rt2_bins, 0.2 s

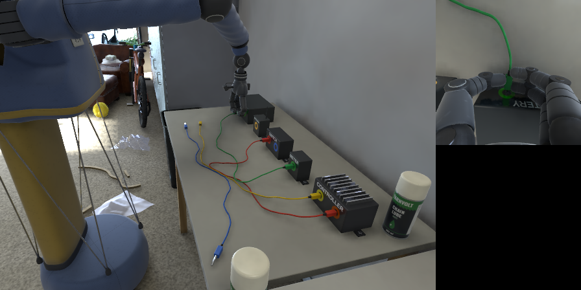R 784 144 38, -2 0 -100, -23 97 0, 5, tips 0 -15 158, 15 12 159, -15 14 160. Base. Camera 583 -1172 571, 7 88 -47, 100 -7 1

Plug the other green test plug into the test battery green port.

0 129 128 128 128 128 128 255 128 128 128 128 128 128 128 128 128 128 128 128
